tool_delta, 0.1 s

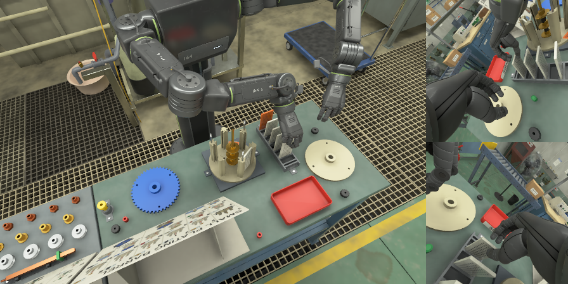R 222 705 482, -1 100 0, 40 0 -91, 17, tips 12 25 105, 20 54 105, 5 54 106, -8 33 56, -18 33 50. L 339 673 563, 0 100 0, 32 0 95, 17, tips 13 -24 104, 20 -55 105, 5 -54 105, -8 -34 55, -17 -32 50. Base. Camera 824, -5 82 57, 100 6 0

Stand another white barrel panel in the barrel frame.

R499500510500500500491t500506500i500495500m500494500r500500500l501500500 L500500500500500500499t500501500i500500500m500500500r500499500l500500500 B500500500
